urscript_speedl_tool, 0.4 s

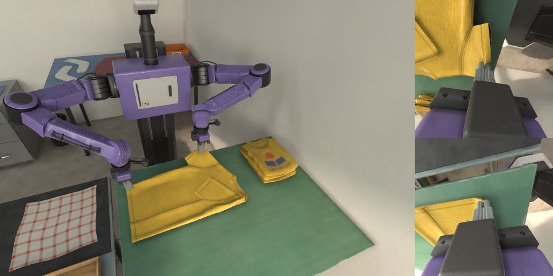R -307 754 565, 0 100 0, -36 0 93, 3. L -7 716 762, 0 100 0, -36 0 93, 3. Base. Camera 789, 2 64 77, 100 -4 0

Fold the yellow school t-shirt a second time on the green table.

speedl(in_tool([0.001, -0.034, -0.025, -0.27, 0.00, -0.02]), a=5) # right
rq_move(255) # right
speedl(in_tool([0.001, -0.097, -0.084, -0.04, 0.00, 0.00]), a=5) # left
rq_move(242) # left
set_base([0.000, 0.000, 0.000])
